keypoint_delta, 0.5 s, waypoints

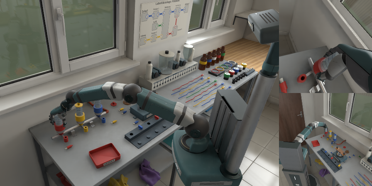R -434 906 1071, 2 100 0, -95 2 32, 61, tips 15 9 124, 21 84 126, 4 86 125. Base. Camera 1025, 3 53 85, 100 -5 0

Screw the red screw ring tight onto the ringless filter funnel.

R504506470493492598494489540t500499500i500500500m500498500 B500500500
